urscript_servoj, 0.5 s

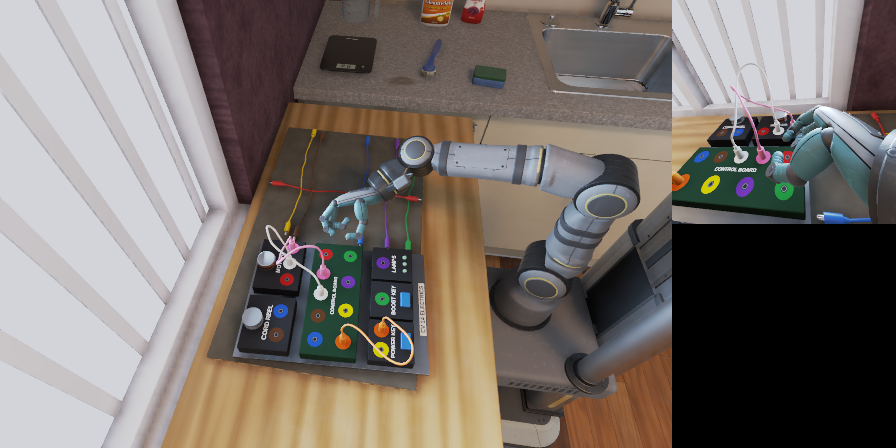R joints 23 -5 10 107 62 49 -13, 505 68 1003, 14 79 -60, 98 -19 -3, 10, tips 15 23 91, 14 56 92, 6 36 62. Torso joints 356. Base. Camera 448 507 1623, 9 -61 -79, -99 -14 -1
servoj([0.3978, -0.0899, 0.1725, 1.8755, 1.0894, 0.8545, -0.2332])
rq_move(223)
set_thumb([0.015, 0.023, 0.091])
set_index([0.014, 0.056, 0.092])
set_middle([0.006, 0.036, 0.062])
set_torso([0.356])
set_base([0.000, 0.000, 0.0000])

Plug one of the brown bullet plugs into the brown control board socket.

servoj([0.3872, 0.2131, 0.1455, 1.5610, 0.7839, 0.6849, -0.0507])
set_thumb([0.014, 0.023, 0.091])
